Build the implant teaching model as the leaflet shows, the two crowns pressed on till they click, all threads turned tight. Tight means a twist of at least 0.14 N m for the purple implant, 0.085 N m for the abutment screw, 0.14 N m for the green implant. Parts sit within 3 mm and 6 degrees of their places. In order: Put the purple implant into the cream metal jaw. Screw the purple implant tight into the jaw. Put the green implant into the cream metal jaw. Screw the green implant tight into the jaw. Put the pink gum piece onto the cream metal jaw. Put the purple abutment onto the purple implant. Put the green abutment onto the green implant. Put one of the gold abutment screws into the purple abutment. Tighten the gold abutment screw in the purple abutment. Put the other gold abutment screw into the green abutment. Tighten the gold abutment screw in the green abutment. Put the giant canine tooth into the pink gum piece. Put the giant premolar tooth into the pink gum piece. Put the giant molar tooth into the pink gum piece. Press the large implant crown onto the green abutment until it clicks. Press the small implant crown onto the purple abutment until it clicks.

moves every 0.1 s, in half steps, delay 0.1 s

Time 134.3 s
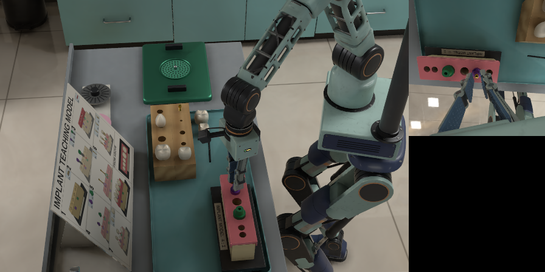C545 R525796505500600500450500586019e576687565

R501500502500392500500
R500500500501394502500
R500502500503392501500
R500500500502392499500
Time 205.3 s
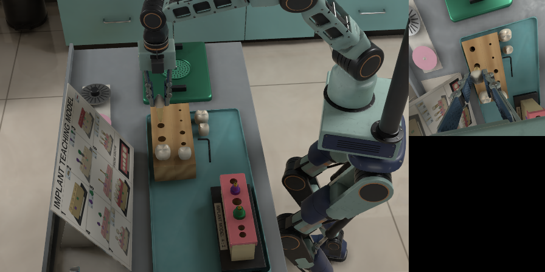C545 R473785572500600500600500510028e559695569

R524446470501458497500e526484500
R534464457501436497500e532482497
R546482444502416499500
R553490436500402500500
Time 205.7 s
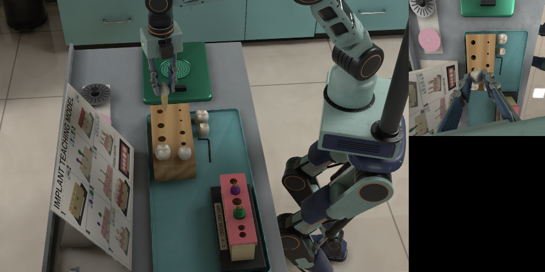C545 R478771566500600500591500541028e566691570

R558496432499396498500
R557498430499396498500
R558500432502398499500
R559502429502394499500
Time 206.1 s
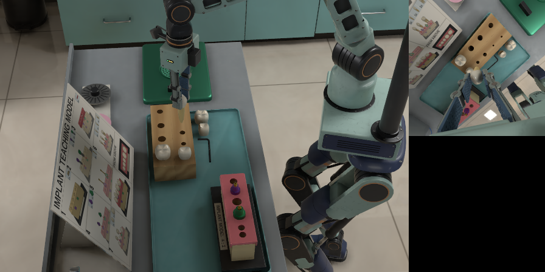C545 R491770552500600500537500593028e575685572

R557504430500394500500
R555508431499396498500
R556512433499396498500
R559516429500394500500
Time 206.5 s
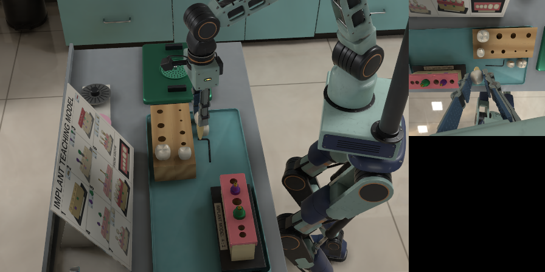C545 R504771537500600500458500591028e582682573

R557520430500396500500
R556524433500398500500
R549526442500410500500
R541524452500426500500e505502485
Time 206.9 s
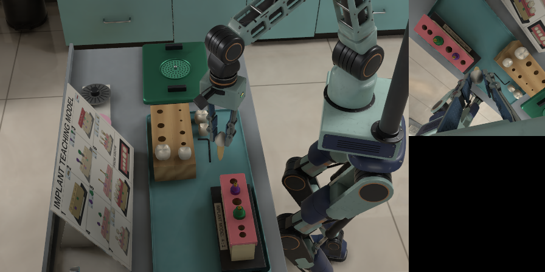C545 R517776522500600500406500533028e585681573

R527522467499450498500
R515520479500470500500
R508512492500486500500
R504508498
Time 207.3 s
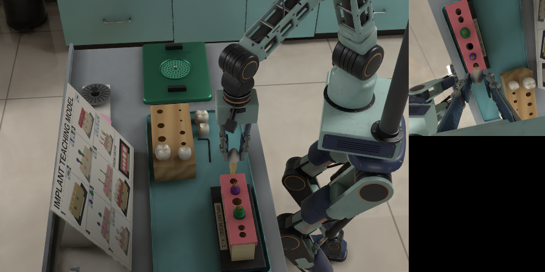C545 R523781514500600500400500492028e585682570

hold
hold
hold
R500504500
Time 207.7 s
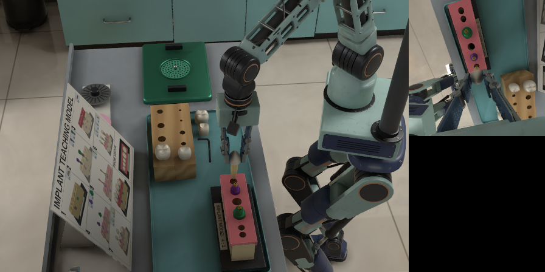C545 R524782514500600500401500490028e585682570

R501510502
R501518502
R500524500
R499534498
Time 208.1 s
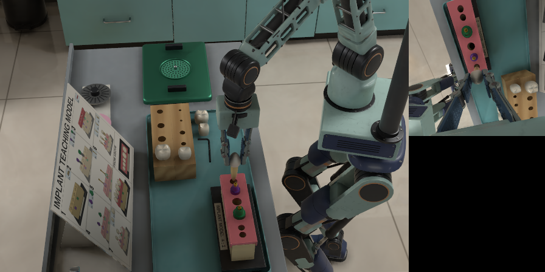C545 R524784514500600500401500490028e584682570

R500542500
R500544500
R500542500
R500536500
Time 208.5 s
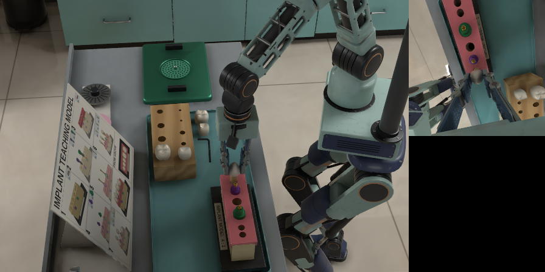C545 R524794514500600500401500490028e582684568

R498528501
R498520501
R500512500
R500508500
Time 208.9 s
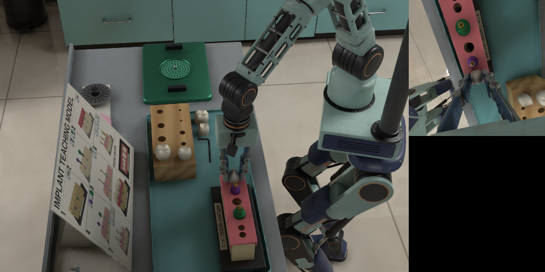C545 R524799514500600500401500490028e580685566

R500506500
hold
hold
R500500500500500500515
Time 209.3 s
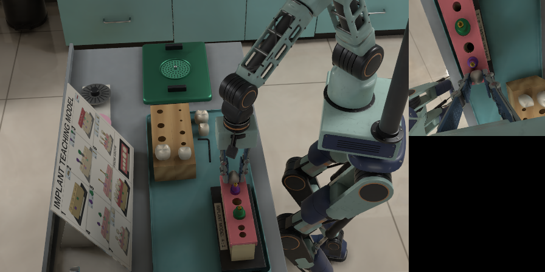C545 R524800514500600500401500490028e579685565

hold
hold
hold
hold
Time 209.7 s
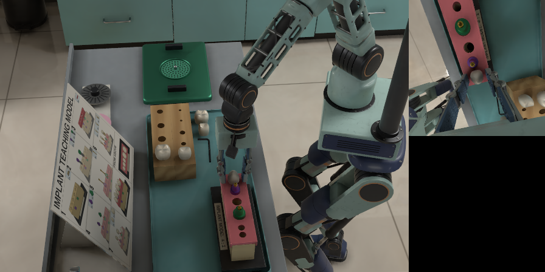C545 R524800514500600500401500490043e579685565

R500492500
R500482500
R500464500
R500450500
R501444502
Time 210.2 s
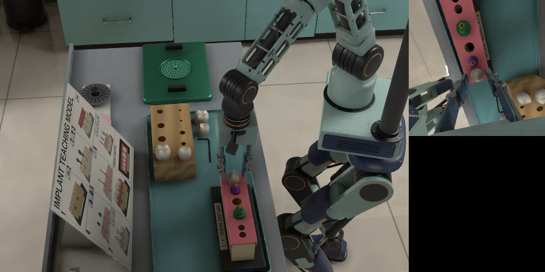C545 R524796514500600500401500490043e581684567

R499444503
R494456507
R484472513
R469486529
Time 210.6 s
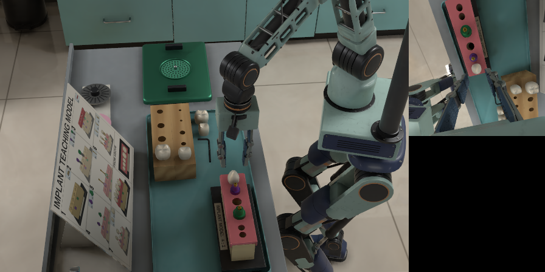C545 R523784515500600500401500490043e584682570

R453494542
R438500554
R428504561
R423512565
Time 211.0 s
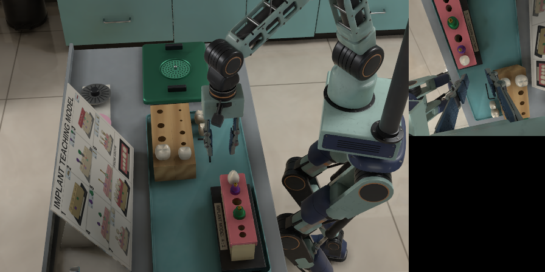C545 R513783523500600500401500490043e580683572

R424522567e461516499
R434534559
R447544544
R464548533
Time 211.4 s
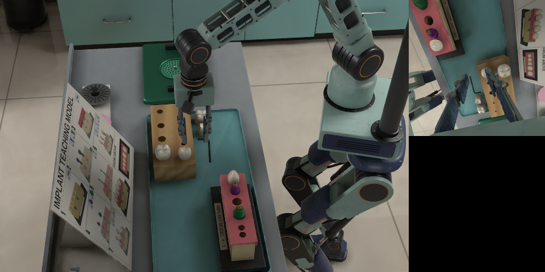C545 R497787537501600500401501490043e571687572

R478544520
R491534508
R496520502
hold
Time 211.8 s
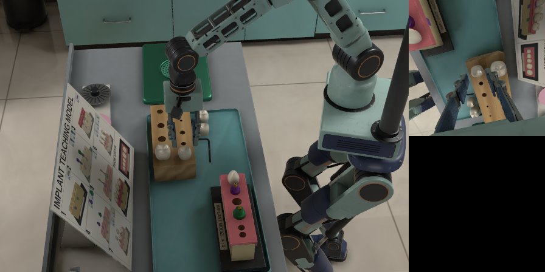C545 R491797542501600500401501490043e565690572

hold
hold
R500506500
R503512501
